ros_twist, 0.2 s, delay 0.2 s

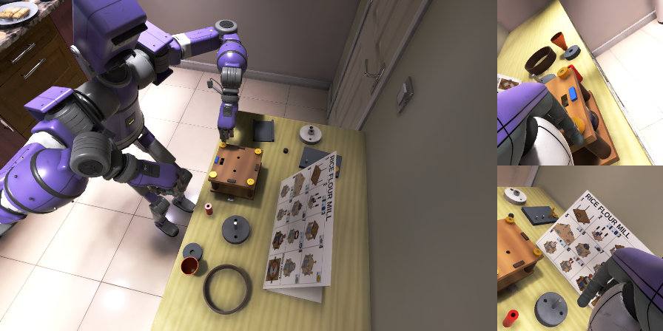R 458 -215 1163, 0 0 -100, 80 61 0, 28, tips 15 17 124, 15 76 125, 6 44 74, -10 40 66. L 389 143 975, 0 0 -100, -39 92 0, 23, tips 15 -19 125, 15 -71 125, 7 -44 74, -10 -40 66. Base. Camera 798 -405 1786, -27 48 -83, 87 50 1

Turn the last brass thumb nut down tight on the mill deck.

right_twist: {linear: {x: 0.000, y: 0.000, z: 0.000}, angular: {x: 0.00, y: 0.00, z: 0.00}}
right_gripper: {position: 0.028}
right_thumb: {thumb_x: 0.000, thumb_y: 0.000, thumb_z: 0.000}
right_index: {index_x: 0.000, index_y: 0.000, index_z: 0.000}
right_middle: {middle_x: 0.000, middle_y: 0.000, middle_z: 0.000}
right_ring: {ring_x: 0.000, ring_y: 0.000, ring_z: 0.000}
left_twist: {linear: {x: 0.024, y: 0.001, z: 0.002}, angular: {x: 0.00, y: 0.00, z: 0.00}}
left_gripper: {position: 0.027}
left_thumb: {thumb_x: 0.000, thumb_y: 0.000, thumb_z: 0.000}
left_index: {index_x: 0.000, index_y: -0.007, index_z: 0.002}
left_middle: {middle_x: 0.000, middle_y: 0.000, middle_z: 0.000}
left_ring: {ring_x: 0.000, ring_y: 0.000, ring_z: 0.000}
cmd_vel: {linear: {x: 0.000, y: 0.000}, angular: {z: 0.00}}
